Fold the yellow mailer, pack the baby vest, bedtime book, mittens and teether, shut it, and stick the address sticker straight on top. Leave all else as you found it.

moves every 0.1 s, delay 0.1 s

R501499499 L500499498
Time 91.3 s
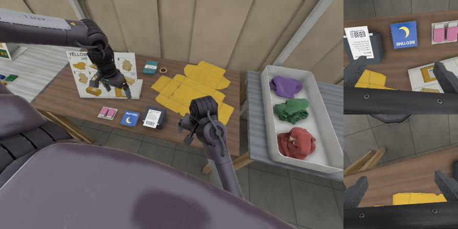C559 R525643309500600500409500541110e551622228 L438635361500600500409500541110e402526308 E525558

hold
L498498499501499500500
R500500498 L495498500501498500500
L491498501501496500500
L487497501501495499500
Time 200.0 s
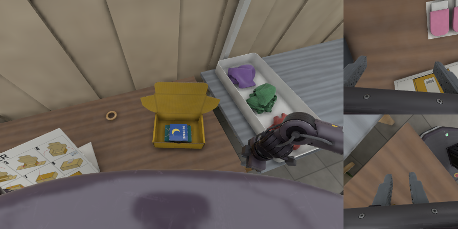C560 R579657284500600500467500406026e633554247 L410664240500600500402500482110e380533206 E500560

L457517464500484500500e510491486
L458518465500491500500e505497493
L465515471500496501500e502500496
L474511478
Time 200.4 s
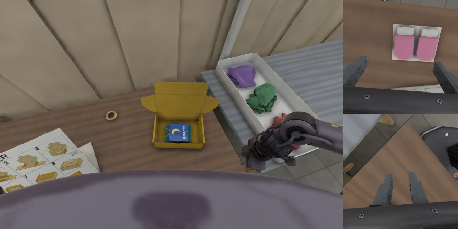C560 R579657284500600500467500406026e633554246 L392671225500600500406500466110e383530201 E500560

L486506487
L496502496500500500500
L501500499
hold
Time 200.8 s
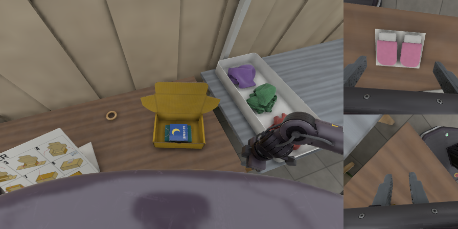C560 R579657284500600500467500406026e633554246 L389673222500600500406500466110e382531202 E500560

hold
hold
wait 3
L501507500
L501515500e489513515
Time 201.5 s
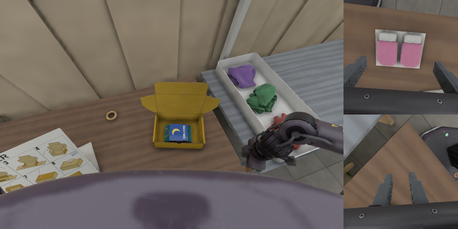C560 R579657284500600500467500406026e633554246 L389674222500600499406500466110e382532202 E500560

L500523500e483519528
L500528501e478524547
L500525501e481523551
L501519499e489521539
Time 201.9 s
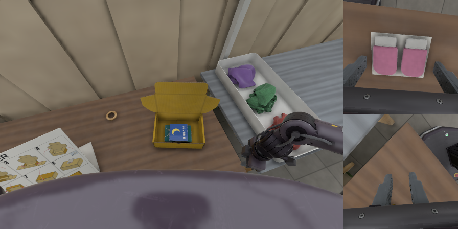C560 R579657284500600499467500406026e633554246 L389685222500600499406500466110e374541220 E500560

L501512499e494515524
L501507499
hold
hold
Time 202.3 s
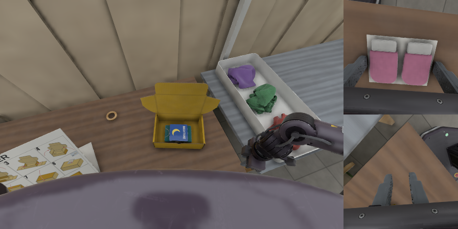C560 R579658284500600500467500406026e633554246 L389690222500600500406500466110e372546227 E500560

hold
hold
L500500499500500500474
hold
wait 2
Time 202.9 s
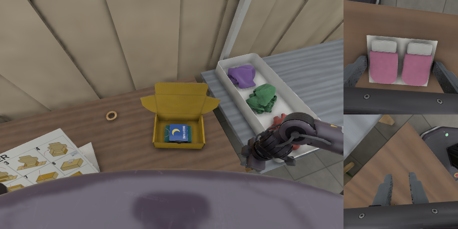C560 R579658284500600499467500406026e633554246 L389690222500600500406500466108e372546227 E500560

hold
hold
hold
hold
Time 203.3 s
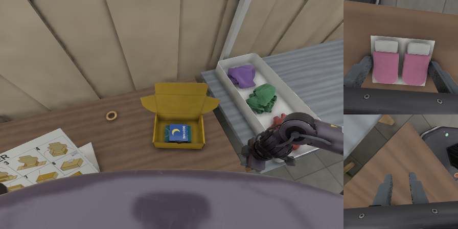C560 R579658284500600499467500406026e633554246 L389690222500600500406500466092e372546227 E500560

hold
hold
L502488501e502487493
L506475504e504474486
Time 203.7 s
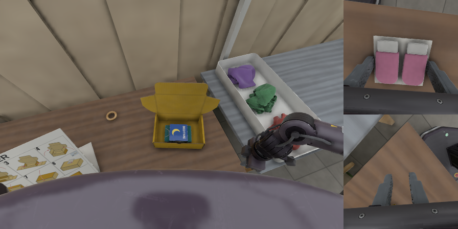C560 R579658284500600499467500406026e633554246 L389689222500600500406500466087e372544226 E500560

L515464510e507467485
L525457520e510463485
L532457526501503500500
L536462529501507500500
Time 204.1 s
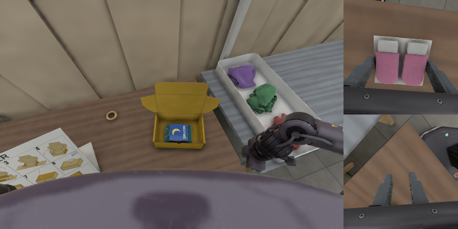C560 R579657284500600500467500406026e633554246 L397672229500600500406500466086e376528219 E500560

L540473532500514500500
L544485535500520500500
L545494537500524500500
L546498537500526500500
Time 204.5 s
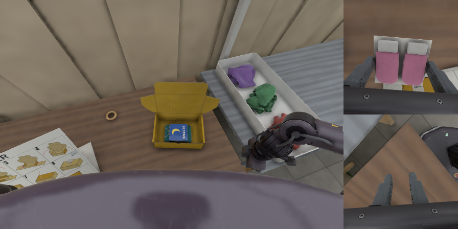C560 R579657284500600500467500406026e633554246 L415662244500600500400500490086e374533223 E500560

L546499537500527499500
L546500537500527500500
L546500537500527500500
L546499537500527500500e518557570
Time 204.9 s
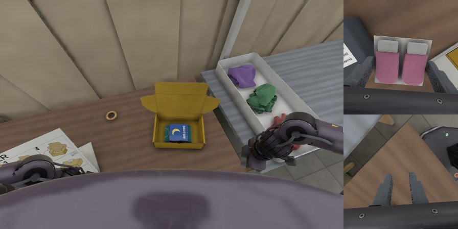C560 R579657284500600500467500406026e633554246 L436662261500600500405500532086e372558245 E500560

L546499536500527500500e529545574
L545500537500527501500e538536572
L546500536500526501500e544523568
L547499535500526500500e548502567
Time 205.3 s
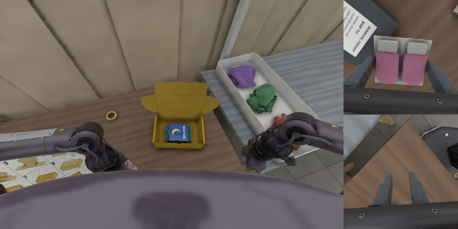C560 R579657283500600499467499406026e633554245 L456662278500600500426500567086e387574276 E500560

L546499536500527500500e552484564
L545500537500527500500e554476556
L545500536500527500500e552481542
L545499536500527500500e548492529
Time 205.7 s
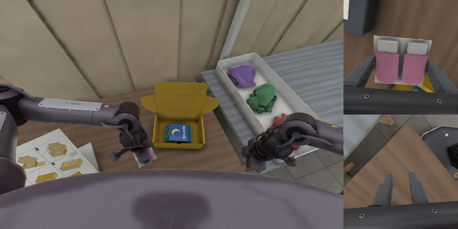C560 R579657283500600499467499406026e633553245 L476662295499600500460500592086e410566300 E500560

L546498536500526499500e547497521
L545499536500523499500e547496517
L545499537501516499500e549495514
L543500535501510500500e547498509
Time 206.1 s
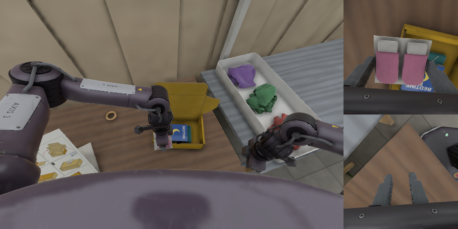C560 R579657283500600500467500406026e633554245 L496662311500600499496501600086e432564308 E500560

L534499528
L524499519
L512500510501500499500
hold
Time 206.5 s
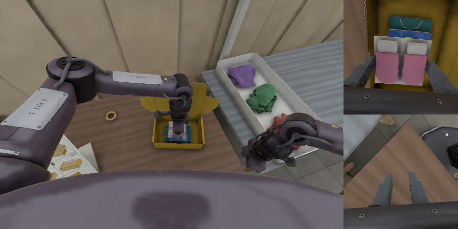C560 R578658283500600499467499406026e632554245 L510662323499600500502500600086e444565309 E500560

hold
hold
L499499499
hold
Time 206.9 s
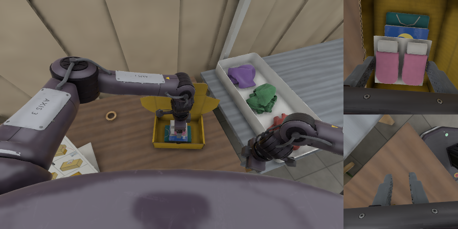C560 R579658283500600500467500406026e633554245 L511662323500600500502500600086e444565310 E500560

hold
L498499499
hold
hold
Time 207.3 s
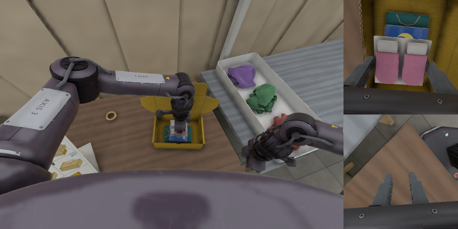C560 R579658283500600499467499406026e632554245 L510662323500600500502500600086e443565310 E500560

hold
L499509501
L499521502
L499533504
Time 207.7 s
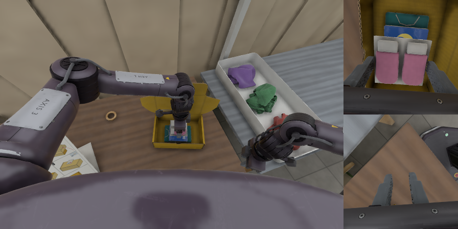C560 R579658283500600500467500406026e632554245 L510665324500600500502500600086e445567309 E500560

L500539506
L500532503
L499520500
L499510499
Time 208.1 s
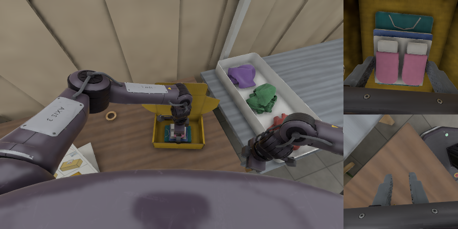C560 R579658283500600499467499406026e632554245 L510680326500600500502500600086e449574306 E500560

L499505499
hold
L499500499
hold
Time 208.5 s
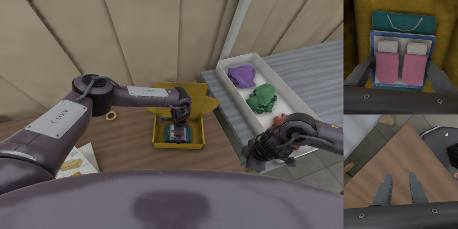C560 R579658283500600499467499406026e632554245 L510682326500600500502500600086e449575306 E500560

hold
L499500499500500500524
hold
hold
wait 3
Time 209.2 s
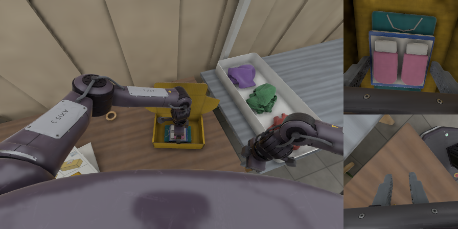C560 R579658283500600499467499406026e632554245 L510682326500600500502500600110e449575306 E500560

hold
hold
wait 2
L499486497
L498472496e491484506
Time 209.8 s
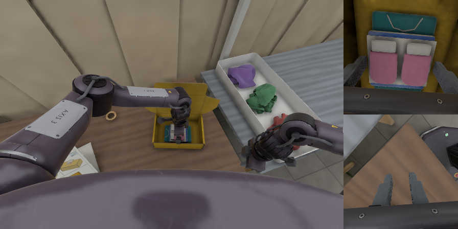C560 R579658283500600499467499406026e632554245 L510680325500600500502500600110e448574307 E500560

L494458494e485476508
L486452493e478474507
L467466495e465479503
L449484496
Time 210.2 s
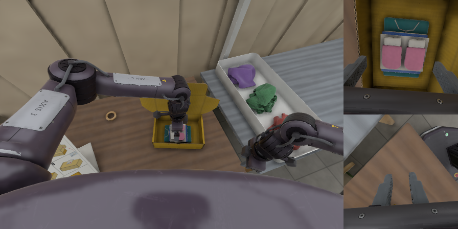C560 R578658283500600500467500406026e632554245 L503663323500600501502499600110e437564309 E500560

L441495497
L440499498
L440500498
L441499498
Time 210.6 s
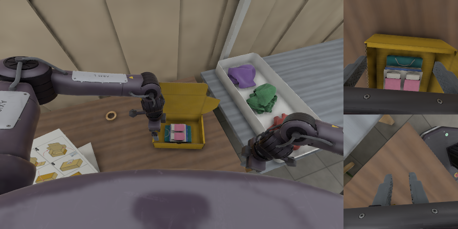C560 R579657283500600500467500406026e633554245 L477662322500600500502500600110e414561303 E500560

L442499498e457489477
L441500500e461489475
L443500509e466491475
L445501518e476492480
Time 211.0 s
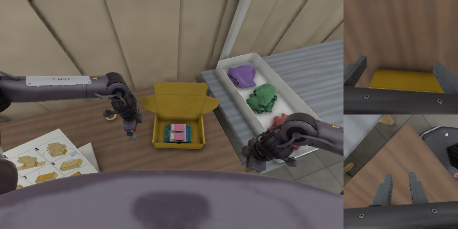C560 R579657283500600499467499406026e633553245 L452661324500600500502500600110e396556292 E500560

L449502527
L453505533
L456510535
L456514534
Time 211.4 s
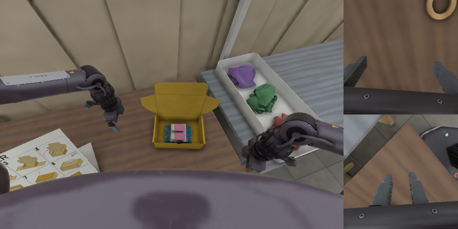C560 R579657283500600499467500406026e633554245 L430664338500600500502500600110e392555288 E500560

L457517534
L458517532
L466514526
L476510519
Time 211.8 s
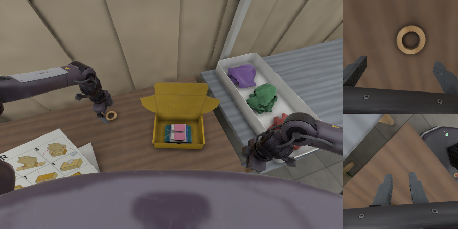C560 R579657283500600499467500406026e633553245 L413672352500600499502501600110e397560292 E500560

L488504509
L497500501
hold
hold
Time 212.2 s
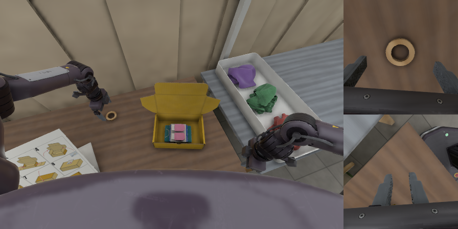C560 R579657283500600500467500406026e633553245 L409673354500600500502500600110e399561293 E500560

hold
hold
L500500499
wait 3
L501507499500500500480
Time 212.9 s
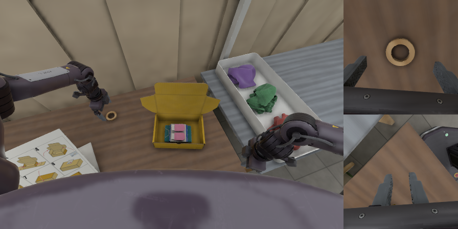C560 R579657283500600499467500406026e633553245 L410673354500600500502500600110e399561293 E500560

L501515499
L501524499
L501528499
L501525499e516515506
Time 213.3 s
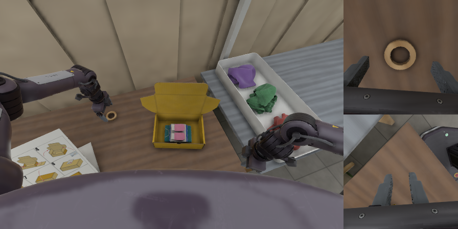C560 R579657283500600499467500406026e633553245 L410682354500600499502501600090e404568295 E500560

L500518499
L500510499
L500505498
L500502498
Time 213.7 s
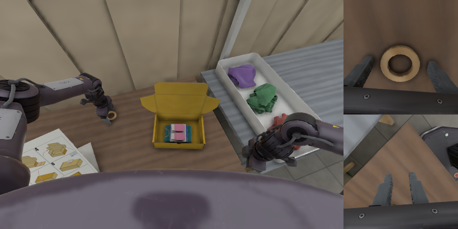C560 R579657283500600499467500406026e633553245 L410689354500600500502500600090e407571296 E500560

hold
hold
L500500499500500500464
hold
hold
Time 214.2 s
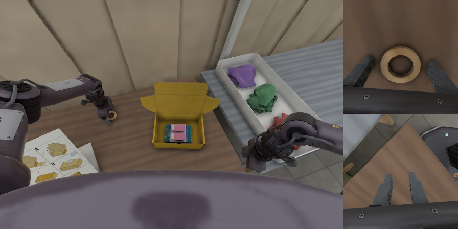C560 R579657283500600500467500406026e633553245 L410689354500600500502500600090e407571297 E500560

hold
hold
hold
hold
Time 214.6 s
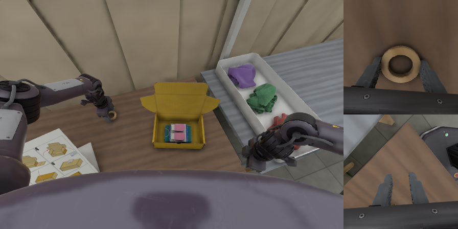C560 R579657283500600500467500406026e633553245 L410689355500600500502500600061e407571297 E500560

hold
L502489496500500500492
L508477492
L521472482
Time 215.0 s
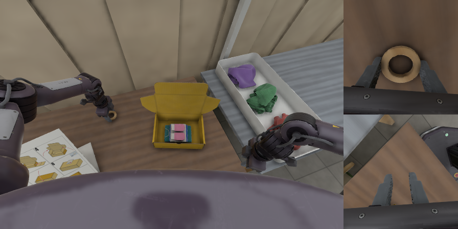C560 R579657283500600499467499406026e633553245 L412684353500600500502500600061e403567295 E500560

L534473470
L542475464
L544478463e490487494
L544480464
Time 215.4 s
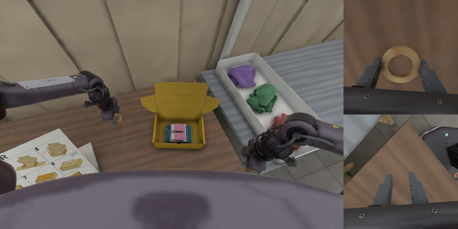C560 R579657283500600500467500406026e633553245 L429673339500600501502499600061e394560290 E500560

L544481464
L545480465
L546481469
L551484479
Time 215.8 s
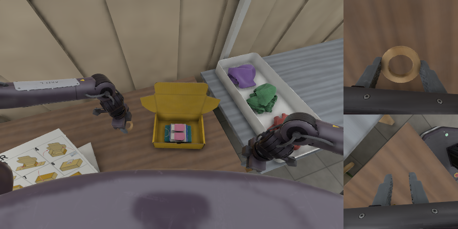C560 R579657283500600499467500406026e633553245 L449665325500600501502499600061e395558291 E500560

L556488489e533502526
L559493497e542504529
L560497500e548508527
L560500500e550509523
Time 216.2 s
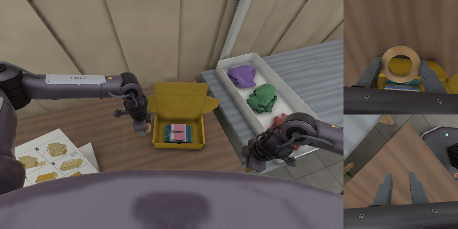C560 R579657283500600499467499406026e633554245 L475662322500600500502500600061e412561302 E500560

L559499500e553508519
L559499500
L556500500
L545500500
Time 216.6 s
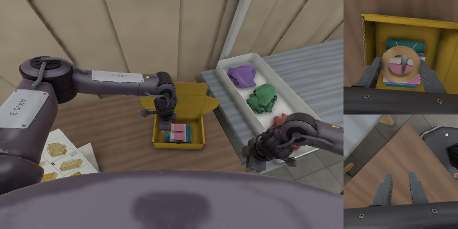C560 R579657283500600499467499406026e632553245 L502662323499600500502500600061e435564309 E500560

L532500500
L516500499
L503499499
hold
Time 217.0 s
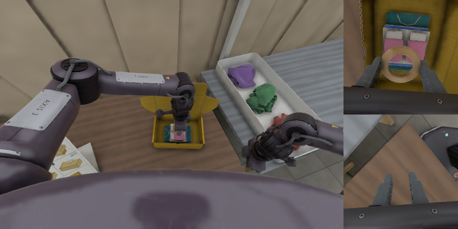C560 R578657283500600499467499406026e632554245 L510662323500600500502500600061e443566309 E500560

hold
hold
hold
L499508500
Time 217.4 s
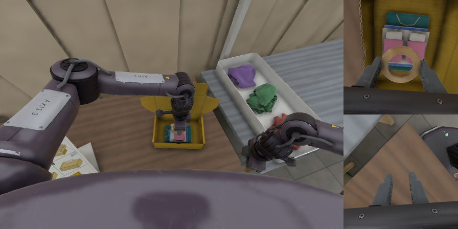C560 R579657283500600500467499406026e632554245 L510662323500600500502500600061e444566309 E500560

L499518502
L499527504
L498532506
L499527504
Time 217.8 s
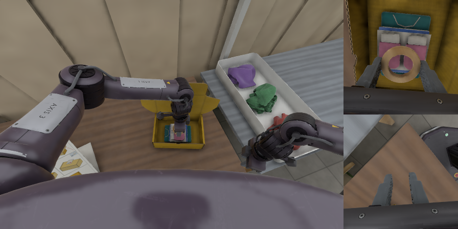C560 R579657283500600499467499406026e632554245 L510673325500600500502500600061e447571308 E500560

L499518500e508506498
L500509498
L499504499
L498502499
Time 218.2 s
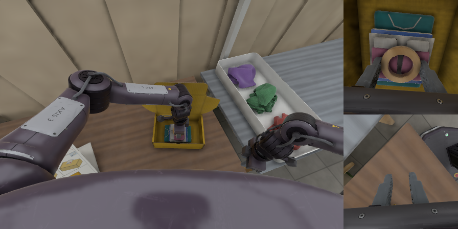C560 R579657283500600500467500406026e632553245 L510679326500600500502500600061e448573307 E500560

hold
hold
L498500499500500500529
hold
hold
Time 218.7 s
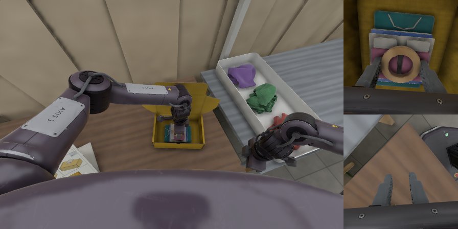C560 R579657283500600499467499406026e632554245 L510679326500600500502500600059e448573307 E500560

L499500499
hold
hold
hold
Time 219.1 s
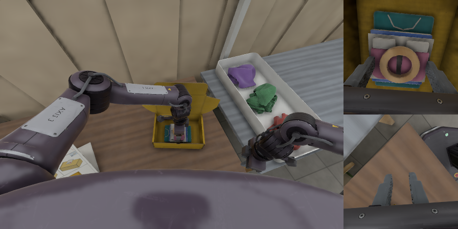C560 R579657283500600500467499406026e632554245 L510679326500600500502500600090e448573307 E500560

hold
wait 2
R493494508501500501524 L499487497
R486487520502501502500 L498472495
R478480531502501503500 L492458495500499499500
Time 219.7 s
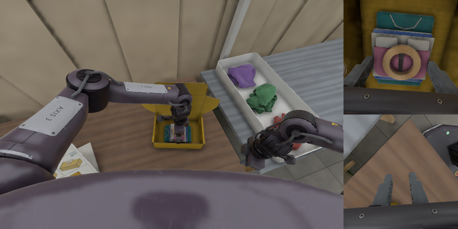C560 R576655288498600501466500406026e632554248 L510673325500600500502500600090e446570308 E500560

R472475539502501504500 L484450494500497498500
R470473543502501504500 L470454496501493497500
R470472543502501504500e488502538 L457461498501490496500
R470472542502501504500e486500537 L451466499501488495500
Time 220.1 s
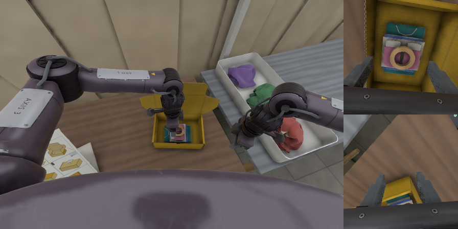C560 R563643306492600504465501406050e628557263 L498653323504600502492498600090e426561308 E500560

R472472543502500504500e484495537 L449467499501488495500
R480473543502493501500e481484539 L450467499501488495500
R489472545501486498500e478475539 L452467502500490496500e449479472
R497478548499481495500e472471540 L457467511500498498500e466470478
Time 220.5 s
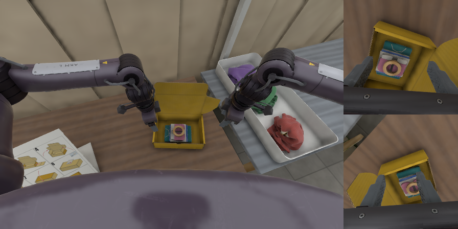C560 R555631326489599505475502403050e620551279 L477639324511599505475498597090e402553296 E500560

R501486549499480494500e467471540 L466467522500507501500e486464488
R502494542499485495500e468473532 L481475536499515505500e512461507
R501500531499492497500e473479523 L494484547498519507500e535463521
R501502516500497499500e484490513 L501493543499515506500e539473521
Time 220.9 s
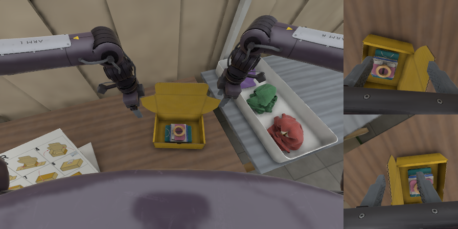C560 R555628345496600500497500400050e608539293 L467628339507600502494499600090e405537297 E500560

L504498531500509504500
L502499514500504502500
R499498497 L500500502
R498498498
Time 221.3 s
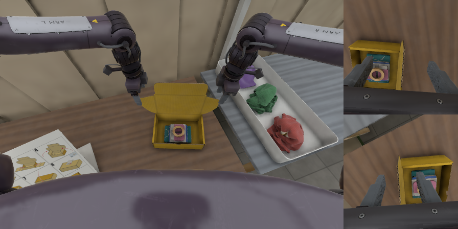C560 R555628345496600501498501400050e606538293 L467628347503600500503500600090e411534301 E500560

hold
hold
L500499499
R500502500499500500476 L500502500499500500460
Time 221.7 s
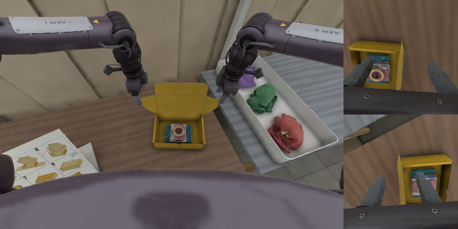C560 R555628346496600501498501400050e607538293 L468628347504600500502499600090e412534301 E500560

R499507502497500500500e487497510 L499507503497500500460
R498513503496500500500e484497512 L499513503497500500460
R498517503e489504509 L500518501
R499519499e495509505 L500520499
